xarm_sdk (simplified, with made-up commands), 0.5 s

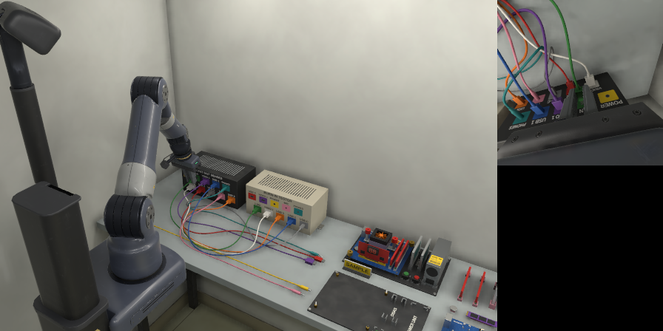R 571 213 892, 26 -1 -97, 1 100 0, 14. Base. Camera -652 -841 1825, 74 47 -48, 54 -84 -1
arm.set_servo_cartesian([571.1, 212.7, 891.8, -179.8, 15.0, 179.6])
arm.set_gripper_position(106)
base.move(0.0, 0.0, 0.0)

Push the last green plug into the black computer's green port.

arm.set_servo_cartesian([584.7, 212.8, 891.7, -179.8, 15.0, 179.7])
arm.set_gripper_position(0)
base.move(-0.2, 0.0, 0.0)
